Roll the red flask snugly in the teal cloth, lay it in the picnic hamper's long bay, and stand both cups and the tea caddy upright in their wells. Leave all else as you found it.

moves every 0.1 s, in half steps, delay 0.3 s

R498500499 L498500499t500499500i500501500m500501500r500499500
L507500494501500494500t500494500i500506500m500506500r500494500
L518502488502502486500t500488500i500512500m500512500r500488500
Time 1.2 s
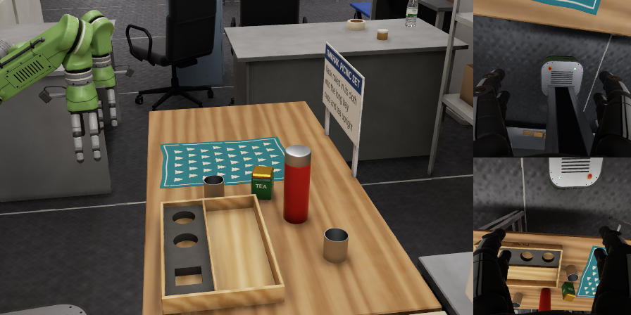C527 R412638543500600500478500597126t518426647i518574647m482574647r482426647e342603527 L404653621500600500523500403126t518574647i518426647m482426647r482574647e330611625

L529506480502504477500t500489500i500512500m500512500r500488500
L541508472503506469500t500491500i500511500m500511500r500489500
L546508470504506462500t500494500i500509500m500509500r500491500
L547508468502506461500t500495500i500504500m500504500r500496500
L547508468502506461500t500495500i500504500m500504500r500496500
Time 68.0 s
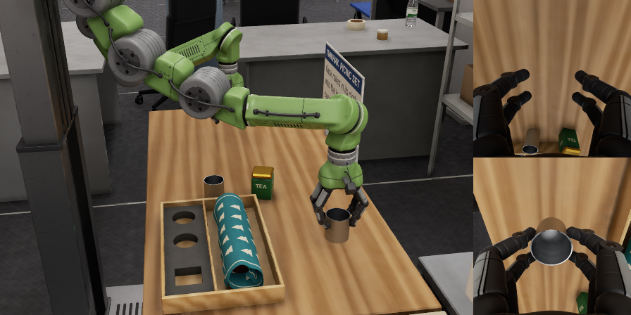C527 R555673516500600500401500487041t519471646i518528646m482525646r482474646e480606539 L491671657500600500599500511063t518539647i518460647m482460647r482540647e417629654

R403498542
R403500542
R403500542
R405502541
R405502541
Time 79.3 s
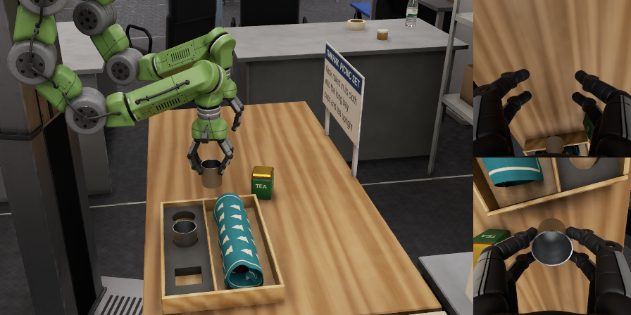C527 R480673579500600500400500507038t519473646i518527646m482526646r482473646e406626564 L486671643500600500599500485063t518539647i518460647m482460647r482540647e413629659

R452510411497492501500
R458522422497492501500
R472538450
R486546478498498499500
R494530493
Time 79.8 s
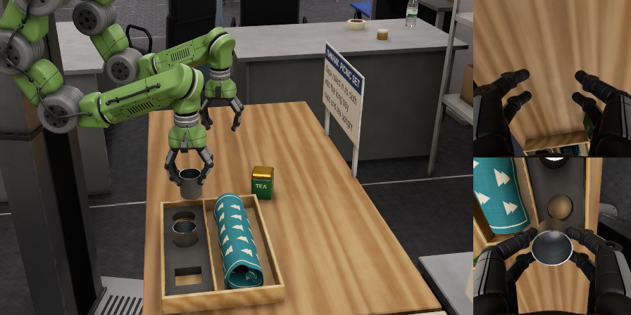C527 R467671555500600500400500498038t519473646i518527646m482526646r482473646e392624562 L486671642500600500599500485063t518539646i518460647m482460647r482540647e413629659

hold
hold
hold
hold
R496508498
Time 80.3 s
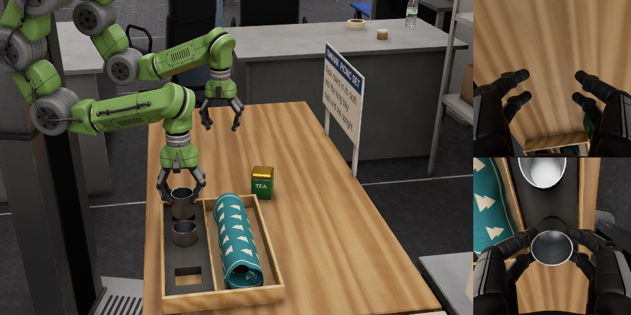C527 R464679548500600500400500495038t519473646i518527646m482526646r482473646e389626563 L486671642500600500599500485063t518539647i518460647m482460647r482540647e413629659

R496516498
R497518501
R499520502
R499520502
R498520499
R498516499
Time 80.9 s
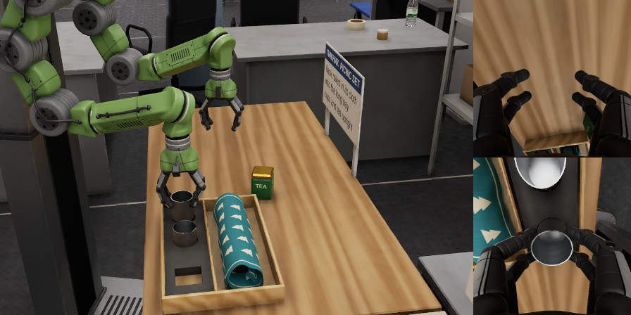C527 R463681548500600500400500495038t519473646i518527646m482526646r482473646e388627563 L486671642500600500599500485063t518539647i518460647m482460647r482540647e413629659

R497512501
R497506501
hold
hold
hold
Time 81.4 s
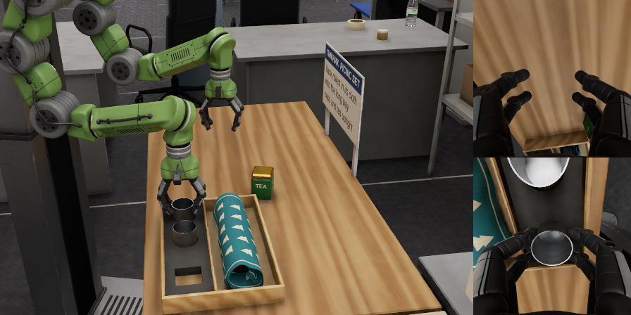C527 R463687548500600500400500495038t519473646i518527646m482526646r482473646e388628563 L486671642500600500599500485063t518539647i518460647m482460647r482540647e413629659

Rt500508498i500488497m500488497r500512497
R498498499t500503499i500496499m500496499r500504499
Rt500499500i500501500m500501500r500499500
R498496499t500499500i500501500m500501500r500499500
R497492501t500498500i500502500m500502500r500498500
R499486502t500498500i500502500m500502500r500498500
R499468502500502500500t500494500i500506500m500506500r500494500
R503448503500504500500t500489500i500511500m500511500r500489500
R524440519500508500500t499487500i500514500m500514500r500487500
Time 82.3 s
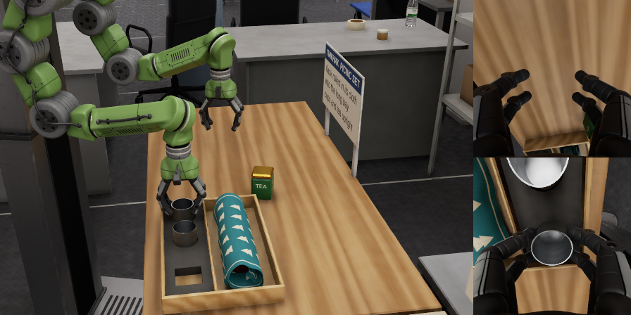C527 R463687548500600500400500495042t519471646i518529647m482529646r482471646e388628563 L486671642500600500599500485063t518539647i518460647m482460647r482540647e413629659

R551446538500510500500
R572468554502510501500r500494500
R583488563502510501500t500498500
R586498567500510500500
R589500566500508500500
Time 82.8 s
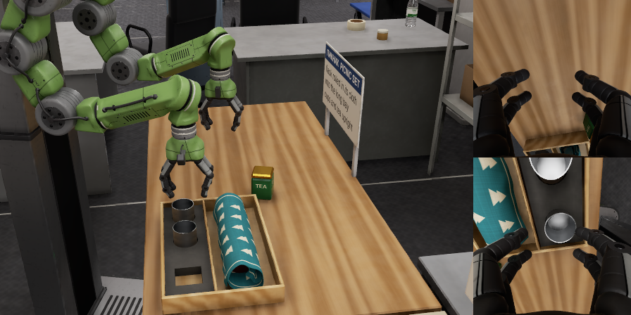C527 R469674553500600499400500501068t518458646i518542647m482542646r482458647e394626562 L486671642500600500599500485063t518539647i518460647m482460647r482540647e413629659

R586500567501508498500
R586498567501510498500
R587498565501510498500
R585498564501508498500
R572502554501508498500
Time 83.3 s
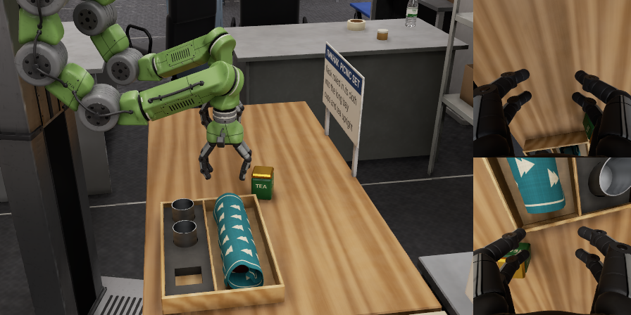C527 R491673569499600499400499508072t518456646i518544647m482544646r482456647e418624564 L486671642500600500599500485063t518539646i518460647m482460647r482540647e413629659

R556506542502506496500
R530506522
R508502506
hold
hold
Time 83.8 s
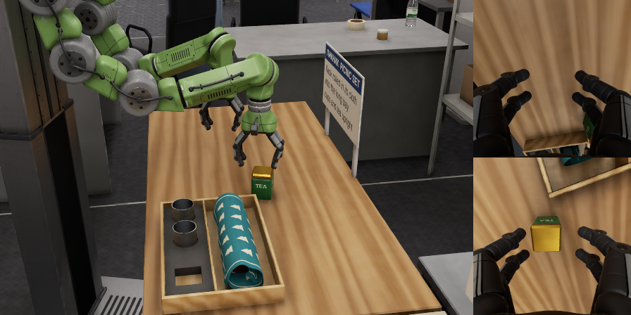C527 R512673585498600499401499517072t518456646i518544647m482544646r482456647e439618571 L486671643500600500599500485063t518539647i518460647m482460647r482540647e413629659

hold
hold
R498516499t500505500i500495500m500495500r500505500
R498532499502502501500
R498542499t500505500i500495500m500495500r500505500
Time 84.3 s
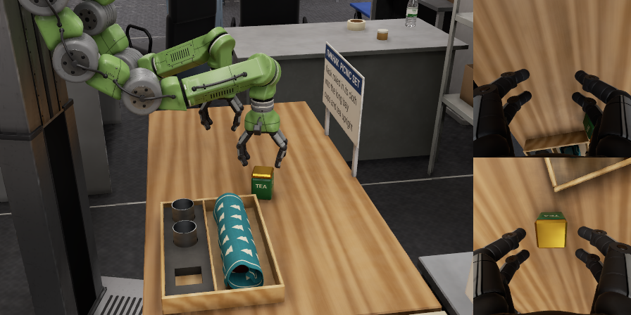C527 R515674587500600500401500517072t518456646i518544647m482544646r482456647e440617571 L486671643500600500599500485063t518539647i518460647m482460647r482540647e413629659

R500542500t500505500i500495500m500495500r500505500
R498538499t500505500i500495500m500495500r500505500
R498528499t500505500i500495500m500495500r500505500
R498516499t500505500i500495500m500495500r500505500
Rt500505500i500495500m500495500r500505500
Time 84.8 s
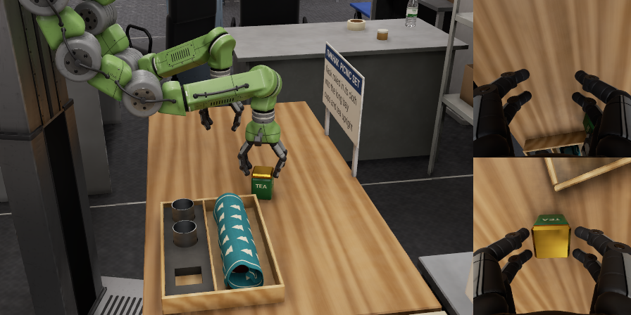C527 R515683587499600501402499518062t518461646i518539647m482539646r482461647e440619571 L486671643500600500599500485063t518539647i518460647m482460647r482540647e413629659

Rt500501500i500499500m500499500r500501500
Rt500506499i500490498m500490499r500510498
Rt500513497i500481496m500481496r500519496
Rt500517495i500475493m500475493r500525493
Ri500476494m500476494
Rm500477494
